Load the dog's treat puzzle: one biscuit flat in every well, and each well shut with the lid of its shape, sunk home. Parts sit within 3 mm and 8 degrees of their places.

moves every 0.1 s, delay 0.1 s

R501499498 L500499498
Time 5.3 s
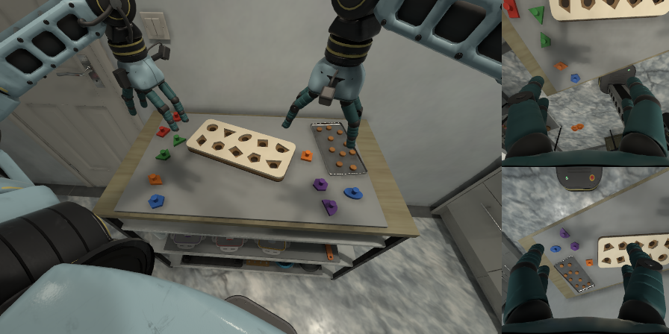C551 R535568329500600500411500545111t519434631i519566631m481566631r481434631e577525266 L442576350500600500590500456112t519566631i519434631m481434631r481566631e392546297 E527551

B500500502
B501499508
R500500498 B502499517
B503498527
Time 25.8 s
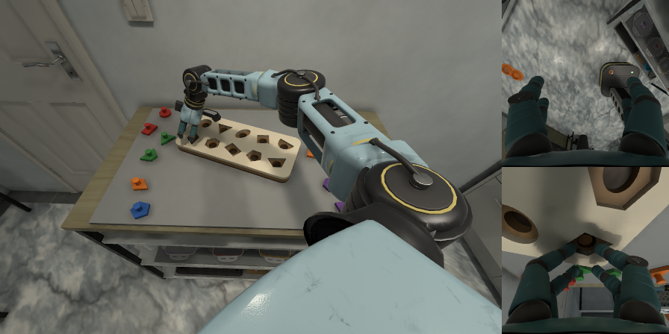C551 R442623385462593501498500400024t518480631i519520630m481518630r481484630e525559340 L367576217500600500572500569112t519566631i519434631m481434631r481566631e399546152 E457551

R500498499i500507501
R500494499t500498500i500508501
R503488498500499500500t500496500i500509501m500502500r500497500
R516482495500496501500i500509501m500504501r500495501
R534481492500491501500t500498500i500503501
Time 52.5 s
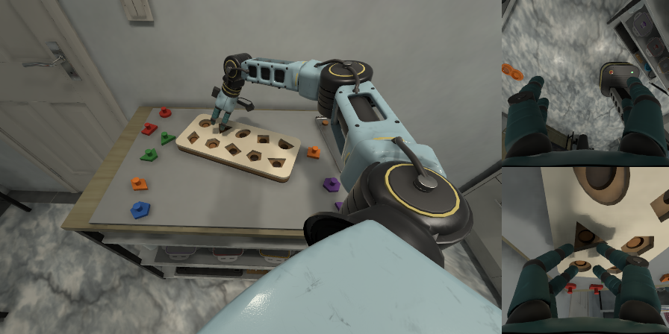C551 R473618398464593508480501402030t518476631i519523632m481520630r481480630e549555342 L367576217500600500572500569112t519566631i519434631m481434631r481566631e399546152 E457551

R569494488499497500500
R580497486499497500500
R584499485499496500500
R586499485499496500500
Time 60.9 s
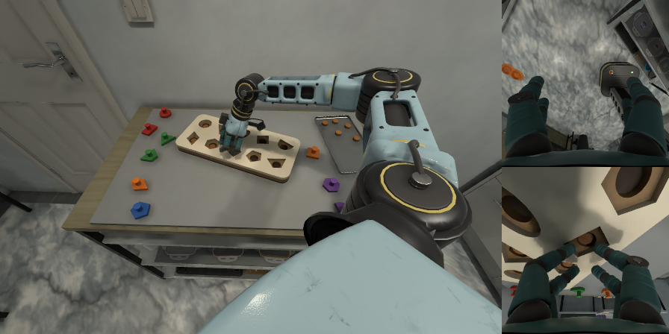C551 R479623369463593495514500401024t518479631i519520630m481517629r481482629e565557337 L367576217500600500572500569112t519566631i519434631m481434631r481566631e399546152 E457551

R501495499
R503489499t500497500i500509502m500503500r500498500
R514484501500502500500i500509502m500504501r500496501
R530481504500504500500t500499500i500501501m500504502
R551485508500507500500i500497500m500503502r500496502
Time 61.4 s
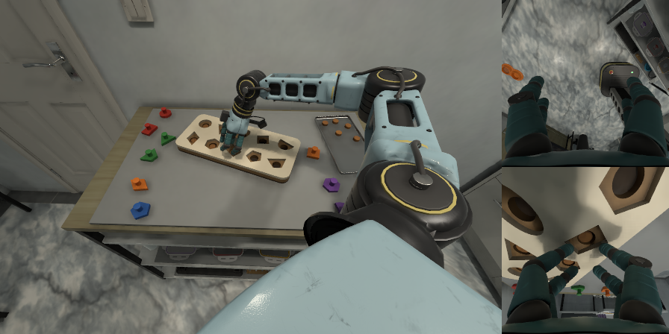C551 R481620369463593495514500401035t518476631i519528632m481520630r481480630e567556337 L367576217500600500572500569112t519566631i519434631m481434631r481566631e399546152 E457551

R568490511500509500500i500495499m500502501
R580495514500510500500
R584498515500510500500m500501500
R586499514500510500500e542497463
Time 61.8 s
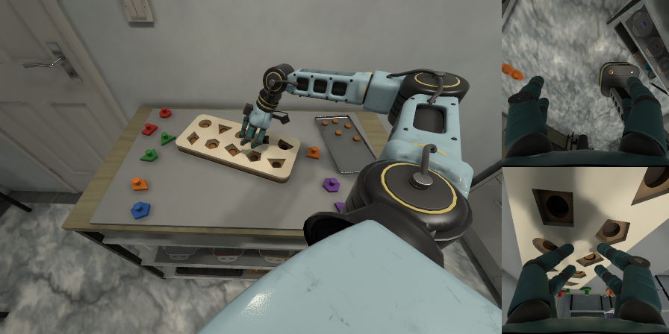C551 R500617373463593499504500400031t518477631i519524631m481522631r481477631e579554330 L367576217500600500572500569112t519566631i519434631m481434631r481566631e399546152 E457551

R586500514500511500500e537498464
R586500514500511500500e532500464 Le499501501
R586500514499511500500e527499466
R586500514499511499500e522499470
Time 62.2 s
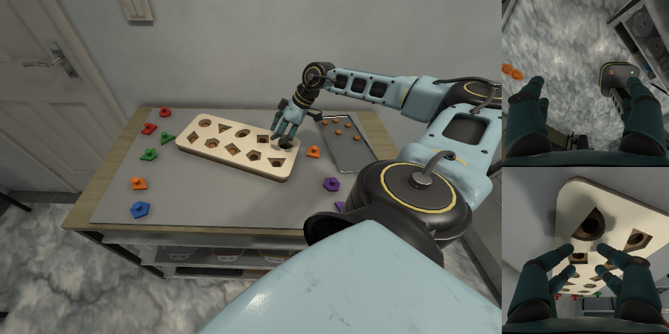C551 R525616378462593503493500400030t518477631i519523631m481523631r481477631e592553318 L367576217500600500572500569112t519566631i519434631m481434631r481566631e398546152 E457551

R586500514499511499500e519499473
R586500514500511499500e515500477
R586500514500511499500e511501481
R587500514500511500500e508501486
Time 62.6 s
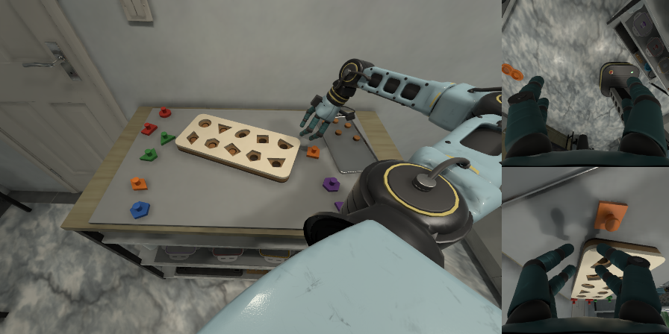C551 R551616383463593507482500402030t518477631i519523631m481523631r481477631e598553310 L367576217500600500572500569112t519566631i519434631m481434631r481566631e398546152 E457551

R587500514500511500500e504501492
R586500514501511500500e500502499
R582501513501511499500e497502505
R571502511501510499500e495504509
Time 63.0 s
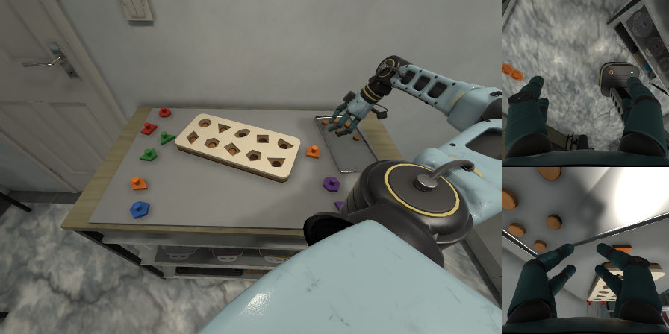C551 R577616388463592510471499404030t518477631i519523631m481523631r481477631e600553307 L366575217500600500572500569112t519566631i519434631m481434631r481566631e398546152 E457551

R556504509500508499500
R536504506
hold
hold
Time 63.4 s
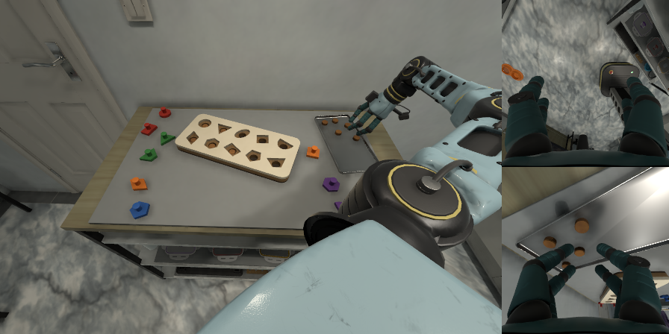C551 R594618391464592513463499407030t518477631i519523631m481523631r481477631e597554310 L366576217500600500572500569112t519566631i519434631m481434631r481566631e398546152 E457551

hold
R501499499501500499500
hold
hold
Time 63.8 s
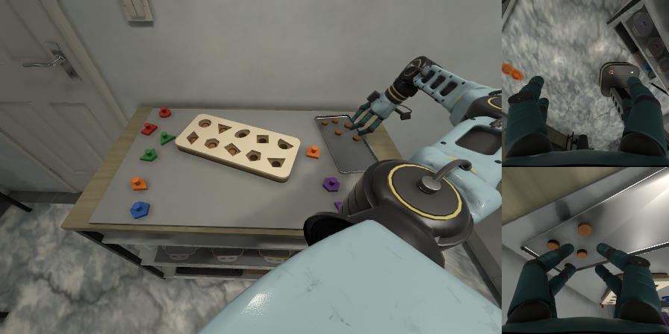C551 R595618391465593514463500407030t518477631i519523631m481523631r481477631e597554310 L367576217500600500572500569112t519566631i519434631m481434631r481566631e398546152 E457551

hold
R500510499
R500520499
R500527499
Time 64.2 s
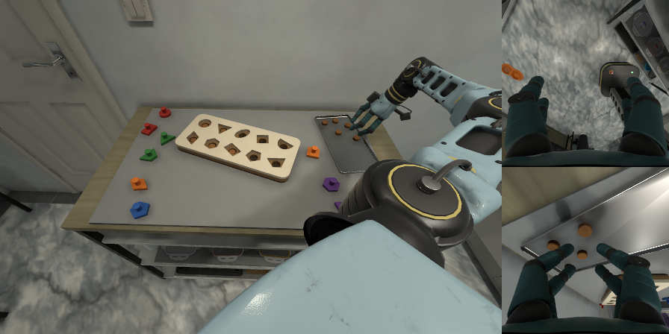C551 R595619391465593514463500407030t518477631i519523631m481523631r481477631e597554310 L366576217500600500572500569112t519566631i519434631m481434631r481566631e398546152 E457551

R501527499
R501520499
R501512499t500506500i500495500m500494500r500506500
R500506499
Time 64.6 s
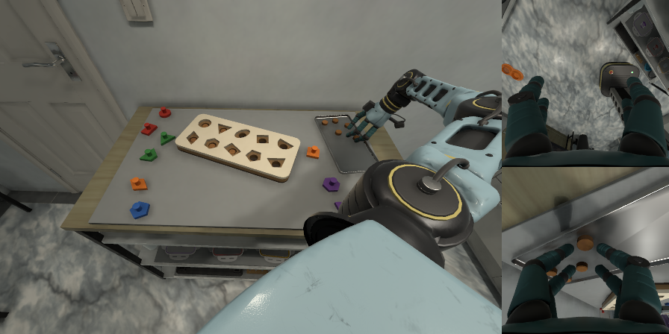C551 R595627391465593514463500407029t518478631i519523631m481522631r481478632e596555312 L366576217500600500572500569112t519566631i519434631m481434631r481566631e398546152 E457551

Rt500506500i500495500r500506500
Rt500504500i500495500m500496500r500504500
Rt500503499i500496499m500496499r500505499
Rt500505498i500493498m500494498r500506498
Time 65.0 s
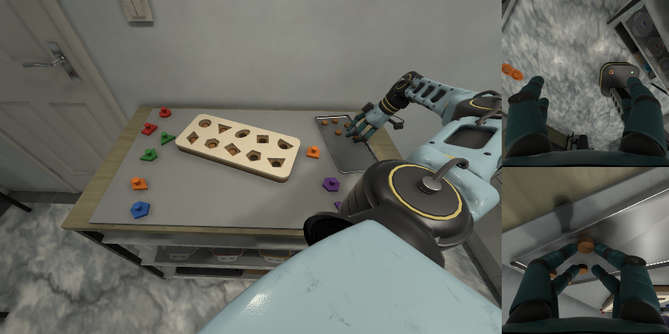C551 R595628391465593514463500407021t518482632i519519631m481517631r481483631e596556313 L367576217500600500572500569112t519566631i519434631m481434631r481566631e398546152 E457551

R500499500
R498489500t500506498i500492498m500495498r500505498
R494477500500501500500
R479466499500503500500t500504499i500494498m500499500r500501500
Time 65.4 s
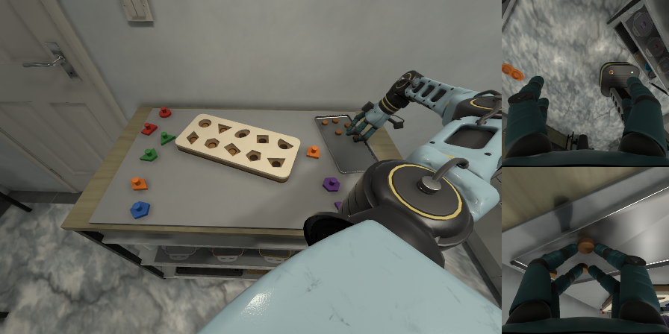C551 R594626391465593514463500407019t518483631i519519631m481511629r481490629e596555312 L366576217500600500572500569112t519566631i519434631m481434631r481566631e398546152 E457551

R461461499500506500500
R441468500500508500500e510493485
R427480500500510500500i500493498e505495492
R419490501500511500500e501498498
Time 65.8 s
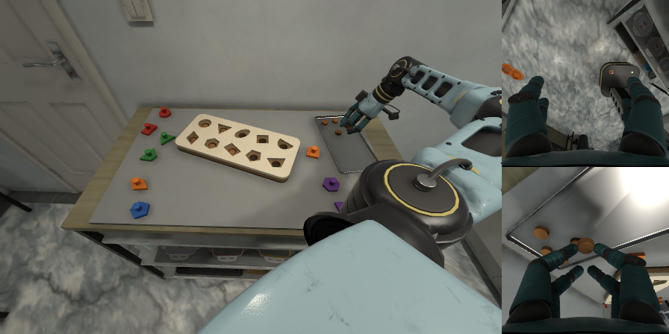C551 R580616392467593516456500410020t518483631i519519631m481511629r481489630e599553307 L366576217500600500572500569112t519566631i519434631m481434631r481566631e398546152 E457551

R415496500500512501500
R414498500500512501500t500505499i500492498m500499500r500501500
R413499500500512501500r500501499
R413499500500512501500
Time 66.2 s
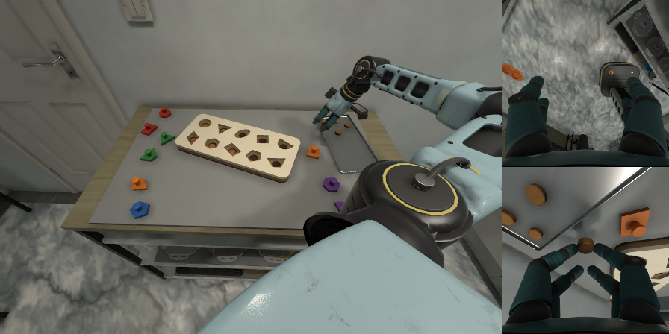C551 R555615392470593520445501416019t518483631i519519631m481510629r481490630e597552310 L367576217500600500572500569112t519566631i519434631m481434631r481566631e398546152 E457551

R413499500500512501500
R413499500500512501500
R414499499500512501500
R414499500501512501500t500504499i500493498r500499501
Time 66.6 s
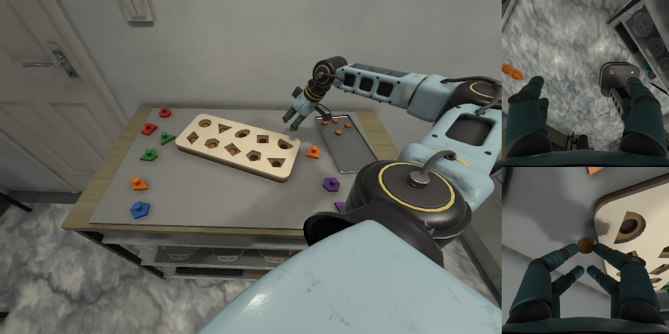C551 R532615393472593523436500423019t518483631i519519631m481510629r481491629e593552317 L367576217500600500572500569112t519566631i519434631m481434631r481566631e398546152 E457551

R414499500501512501500m500501500
R415499500501512501500
R418500500501512501500e448505536
R430503499501510501500e451503530
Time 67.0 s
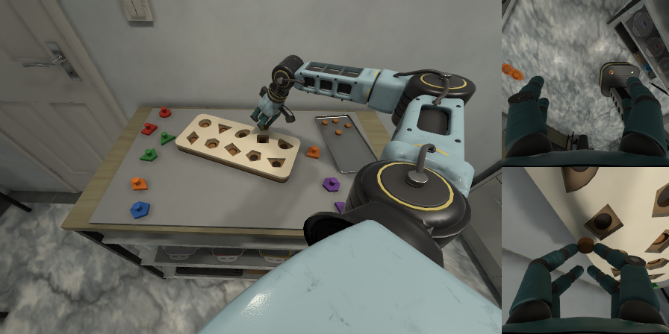C551 R503616393475593527426500433019t518483631i519519631m481511629r481489630e577555331 L367576217500600500572500569112t519566631i519434631m481434631r481566631e399546152 E457551

R445505499501508501500i500494498m500501500r500499500
R466505499
R482503499
hold
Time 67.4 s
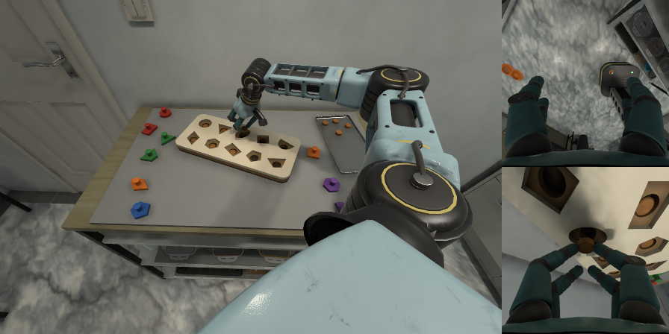C551 R489617393477593529422500438020t518483631i519519631m481511629r481489630e567556337 L367576217500600500572500569112t519566631i519434631m481434631r481566631e399546152 E457551

hold
hold
hold
R502510500
R502519501
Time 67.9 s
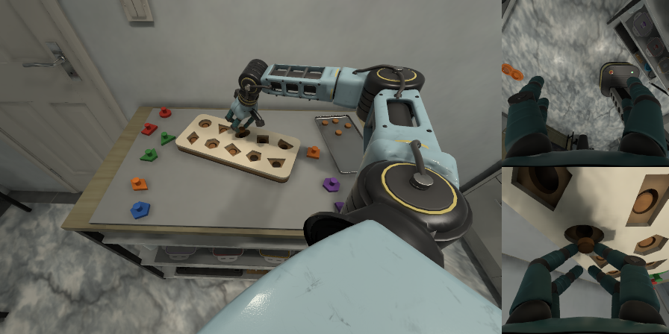C551 R488618393477593530422500438020t518483631i519519631m481511629r481489630e566556337 L367576217500600500572500569112t519566631i519434631m481434631r481566631e399546152 E457551

R502520501
R502514500t500503499i500495499
Rt500501500i500498500
R501502499t500499500i500501500m500501500r500499500
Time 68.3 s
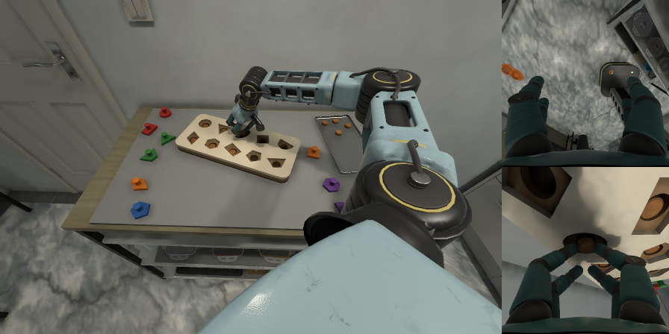C551 R489623393477593529422500438020t518483631i519519631m481511629r481489630e566557337 L367576217500600500572500569112t519566631i519434631m481434631r481566631e399546152 E457551

Rt500497500i500503500m500504500r500496500
Rt500495499i500505499m500506500r500494500
Rt500496500
Ri500501500m500506501r500494501
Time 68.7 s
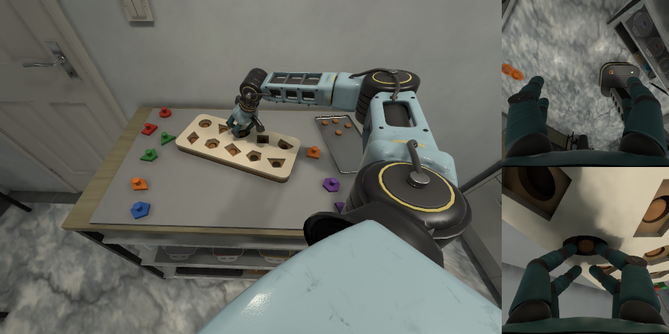C551 R489623393477593530422500438025t518480631i519522631m481514630r481486630e565557337 L367576217500600500572500569112t519566631i519434631m481434631r481566631e399546152 E457551

Ri500499500
R501499500
R501494500t500498500
R504488500t500497500i500501500m500502500r500498500
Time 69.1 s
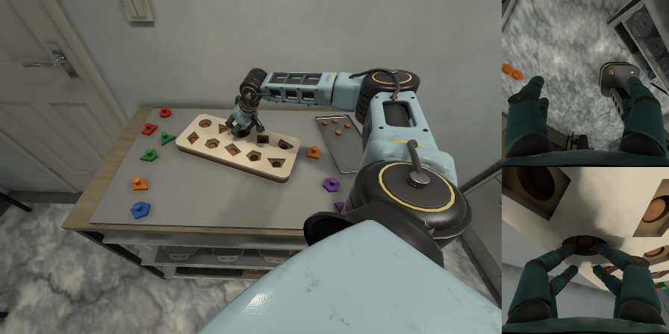C551 R489623393477593530422500438028t518479631i519523631m481520630r481480631e566557337 L367576217500600500572500569112t519566631i519434631m481434631r481566631e399546152 E457551

R515482501500501500500m500503500r500497500
R531479502500502500500t500499500
R552483503500503500500m500502501
R570489504500504500500t500501500
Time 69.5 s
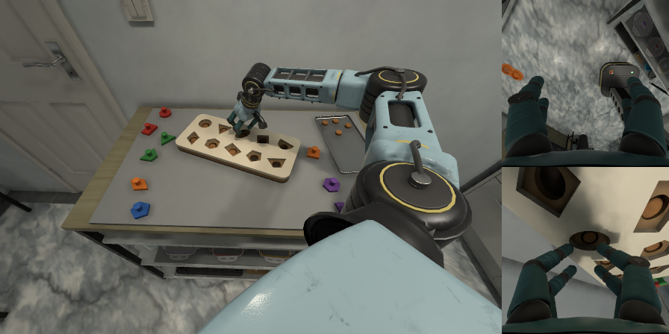C551 R494618394477593530421500439031t518476631i519524631m481522630r481478631e571555334 L367576217500600500572500569112t519566631i519434631m481434631r481566631e399546152 E457551

R581495505500504500500
R587498506499504500500i500499500
R589499506499505500500
R589499505499505500500
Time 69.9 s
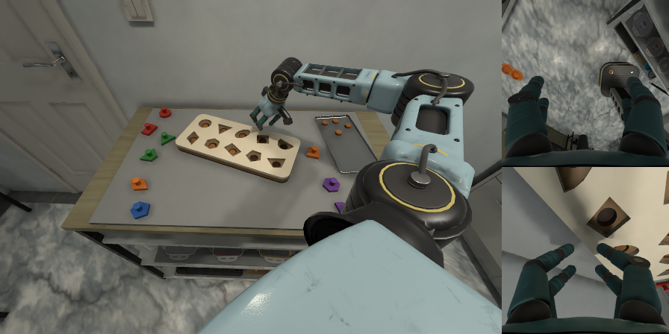C551 R517617396478593531418500442030t518477631i519523631m481523631r481477631e585554325 L367576217500600500572500569112t519566631i519434631m481434631r481566631e398546152 E457551

R589499505500505499500e533495466
R589499505500505499500e528497469
R589499506500505499500e523499470
R588500505500505500500
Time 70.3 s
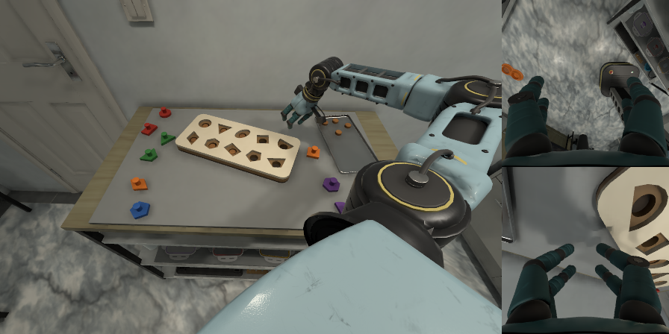C551 R540616398480593532416500446029t518477631i519523631m481523631r481477631e593552317 L367576217500600500572500569112t519566631i519434631m481434631r481566631e398546152 E457551

R588501505500505500500
R585501505500505500500
R574502504
R558504503500503499500
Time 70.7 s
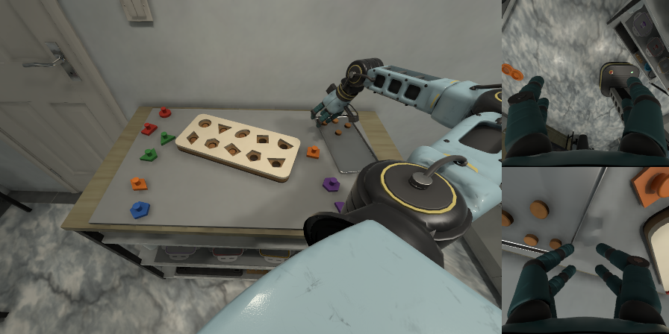C551 R567617400481593532413499450029t518477631i519523631m481523631r481477631e598552310 L367576217500600500572500569112t519566631i519434631m481434631r481566631e398546152 E457551

R537504501
R520503500
hold
hold
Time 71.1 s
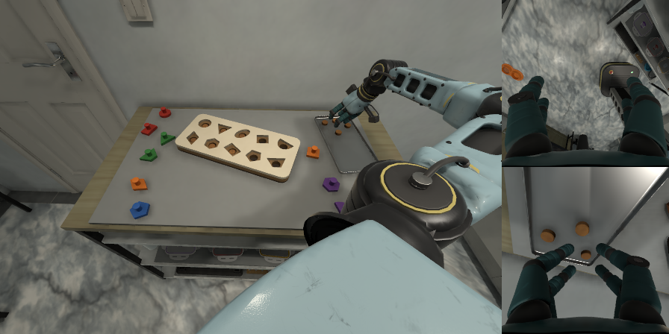C551 R581618401482593532412500452029t518477631i519523631m481523631r481477631e598552308 L366576217500600500572500569112t519566631i519434631m481434631r481566631e398546152 E457551

hold
R501499499
R501500499
R501509500
R501519500
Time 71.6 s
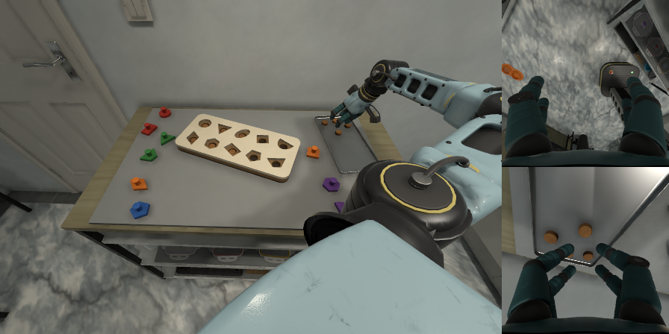C551 R582619401482593533412500452029t518477631i519523631m481523631r481477631e598552308 L367576217500600500572500569112t519566631i519434631m481434631r481566631e398546152 E457551

R500526500
R500527499
R500520499e498506503 Le500499500
R501512499t500505500i500495500m500494500r500504501e499505501
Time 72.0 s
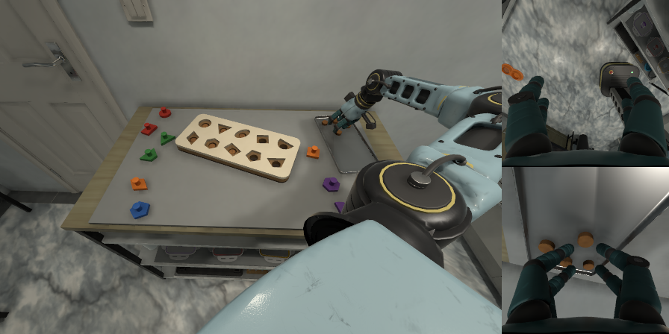C551 R582626401482593532412500452029t518477631i519523631m481523631r481477631e597553310 L367576217500600500572500569112t519566631i519434631m481434631r481566631e398546152 E457551

hold
Rt500505500i500495500m500494500r500504500
Ri500498500m500498500r500503500
Rt500504499i500495498m500495498r500505498
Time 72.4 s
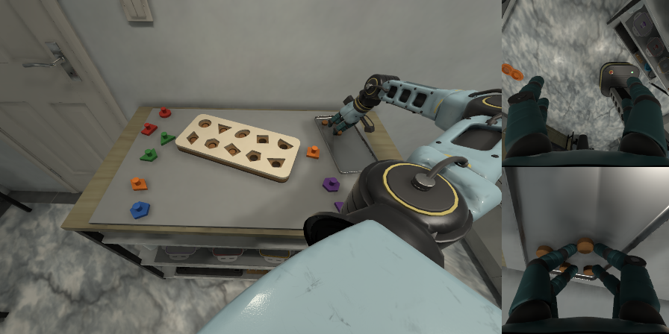C551 R582628401482593533412500452021t518481631i519519631m481517631r481481631e597554311 L367576217500600500572500569112t519566631i519434631m481434631r481566631e398546152 E457551

R500500499i500494498m500495498r500505498
R500498499t500505498i500493498m500494498r500506498
R498487498
R493474496i500493498
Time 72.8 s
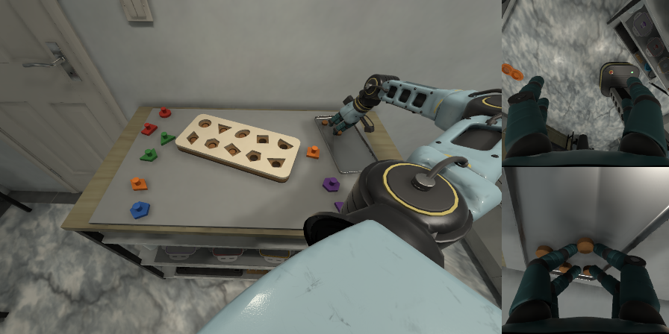C551 R582628401483593533412500452020t518482631i519518631m481512630r481486629e597554311 L367576217500600500572500569112t519566631i519434631m481434631r481566631e398546152 E457551

R476464489
R456462481i500492498m500499500r500501500
R437471472
R424482467e505495491
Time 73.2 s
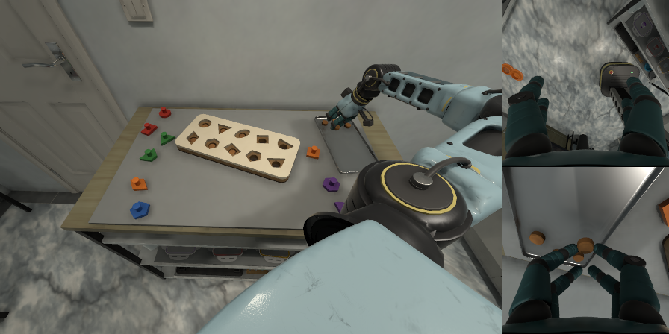C551 R572617397483593533412501452019t518483631i519518631m481511629r481488629e600551306 L366576217500600500572500569112t519566631i519434631m481434631r481566631e398546152 E457551

R417492464e501498498
R414497463500500501500
R413499462
R413499462
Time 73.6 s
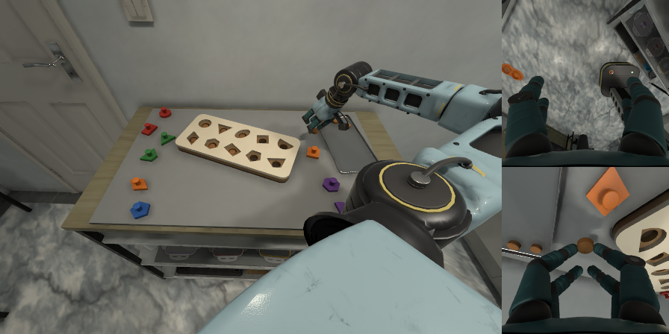C551 R547615387483593533412501453019t518482631i519518631m481511629r481488629e600550307 L367576217500600500572500569112t519566631i519434631m481434631r481566631e398546152 E457551

R412500461
R413500461
R414500462
R417501463
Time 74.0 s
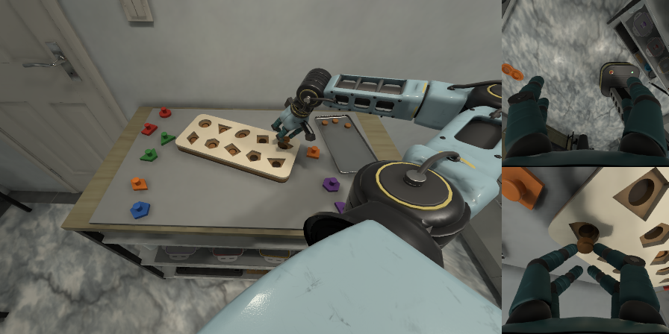C551 R524616377483593533412501453019t518482631i519518631m481510629r481488629e596551313 L367576217500600500572500569112t519566631i519434631m481434631r481566631e398546152 E457551

R428504468
R443506474
R464506483
R481503490
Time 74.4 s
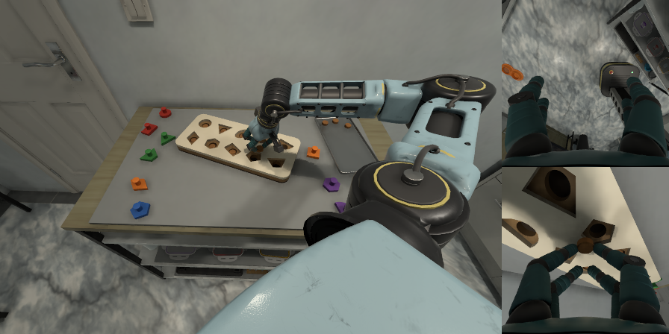C551 R502617367483593533412501453019t518482631i519518631m481510629r481488629e584554326 L367576217500600500572500569112t519566631i519434631m481434631r481566631e399546152 E457551

hold
R498500498
hold
hold
R501507500
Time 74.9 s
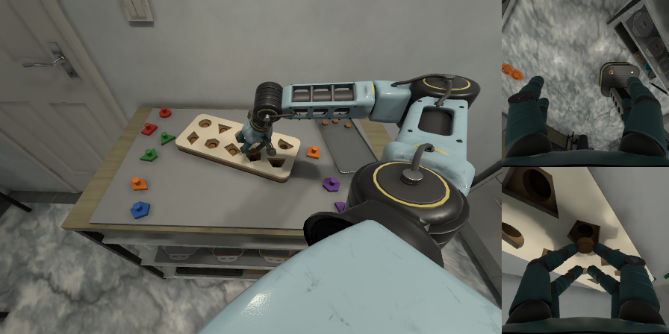C551 R499617366482593533412500453019t518482631i519518631m481510629r481488629e582555328 L367576217500600500572500569112t519566631i519434631m481434631r481566631e399546152 E457551

R502513500
R502513499
R502510499t500503499i500494498
Rt500501500i500498500
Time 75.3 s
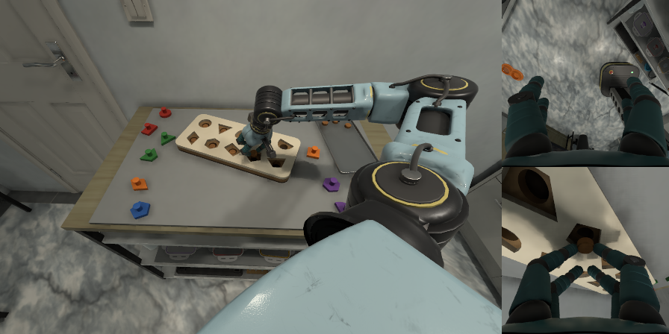C551 R500621366482593533412500453019t518482631i519518631m481510629r481488629e582555328 L367576217500600500572500569112t519566631i519434631m481434631r481566631e399546152 E457551

Rt500499500i500501500m500501500r500499500
Rt500497500i500503500m500504500r500496500
Rt500496500i500504500m500505500r500495500
hold
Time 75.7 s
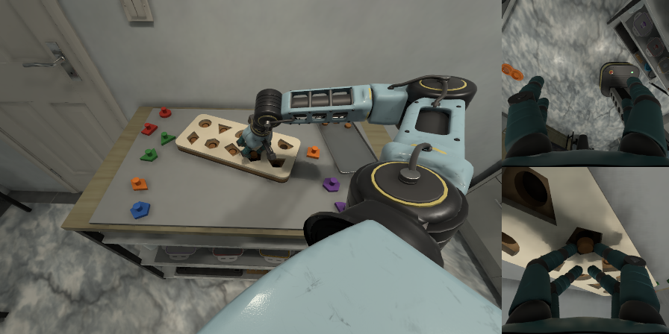C551 R500622366482593533412500453023t518480631i519520631m481512629r481487629e582555328 L367576217500600500572500569112t519566631i519434631m481434631r481566631e399546152 E457551

Rt500499500i500503500m500502500r500498500
Ri500503500
R500498500i500503500
R500493499i500503500
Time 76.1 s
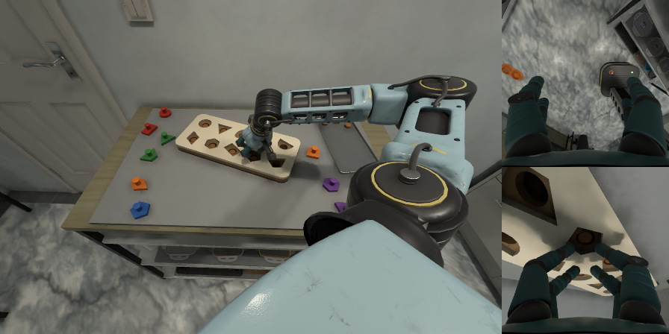C551 R500621366482593533412500453027t518478631i519521631m481515629r481484629e582555328 L367576217500600500572500569112t519566631i519434631m481434631r481566631e399546152 E457551

R502488501t500499500i500505500m500501500r500499500
R513486508500499500500i500502500m500505501r500497501
R526486517500497500500i500499500m500506501r500495501
R543490528500494500500i500498500m500506501r500495501
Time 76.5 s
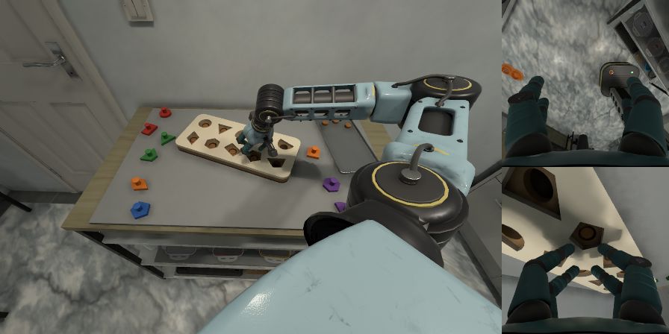C551 R502618368482593533412500452031t518477631i519525631m481518630r481482630e584554326 L367576217500600500572500569112t519566631i519434631m481434631r481566631e399546152 E457551

R556494536500492500500r500496501
R564497542500491500500m500503501r500497501e526495473 Le500498500
R568498544501491500500
R569498545501491500500
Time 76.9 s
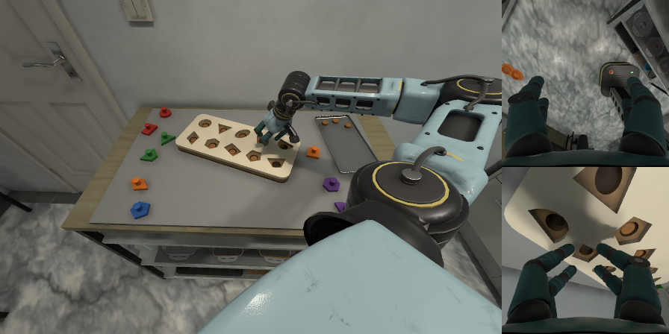C551 R517617378480593531416500445029t518477631i519523631m481522631r481478631e590552320 L367576217500600500572500569112t519566631i519434631m481434631r481566631e399546152 E457551

R569499545501491500500
R569499545501491500500
R570499546501491500500
R570499545501491500500
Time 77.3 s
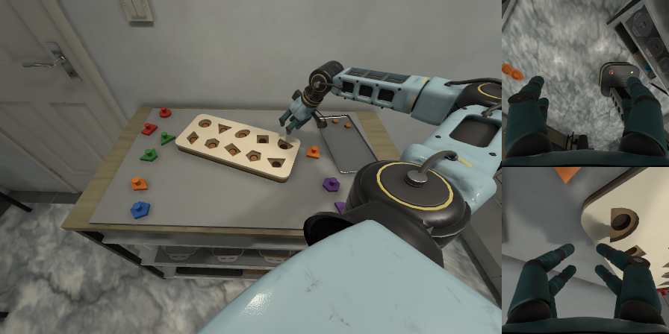C551 R540616394476593528423499437029t518477631i519523631m481523631r481478631e594551315 L367576217500600500572500569112t519566631i519434631m481434631r481566631e399545152 E457551

R570499545501490500500
R568500544501490499500
R565501543501491499500
R556503536501493499500
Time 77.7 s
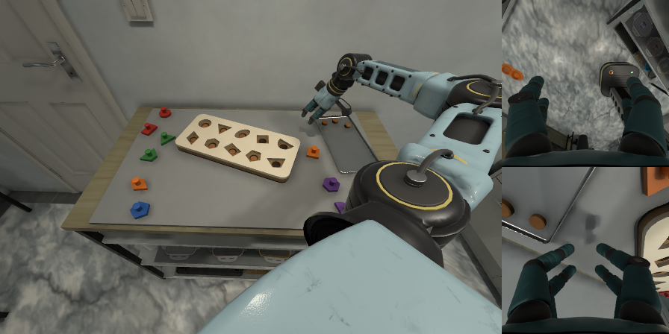C551 R560617408473593526430499429029t518477631i519523631m481523631r481478631e590552319 L367576217500600500572500569112t519566631i519434631m481434631r481566631e398545152 E457551

R544504528501494499500
R528504517
R514502509
hold
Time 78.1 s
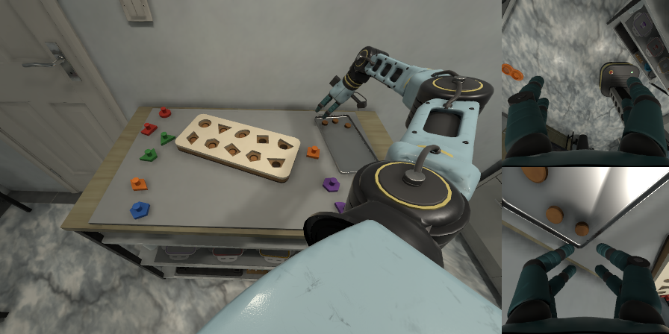C551 R571618415472593525434499425029t518477631i519523631m481523631r481478631e584554325 L367576217500600500572500569112t519566631i519434631m481434631r481566631e398545152 E457551

hold
hold
hold
R500510499
R499520499
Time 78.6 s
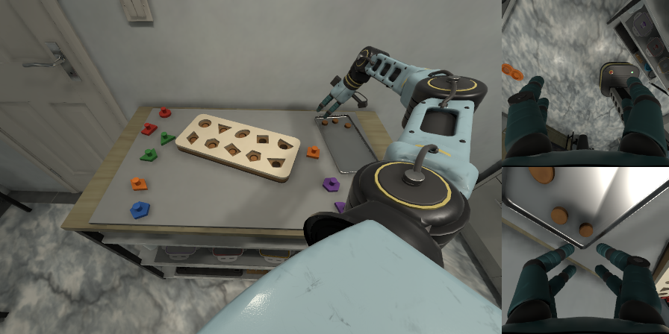C551 R572618415472593525434500425029t518477631i519523631m481523631r481478631e584554326 L367576217500600500572500569112t519566631i519434631m481434631r481566631e398545152 E457551

R499527499
R500527499
R500520499
R500512499t500505500i500495500m500495500r500505500
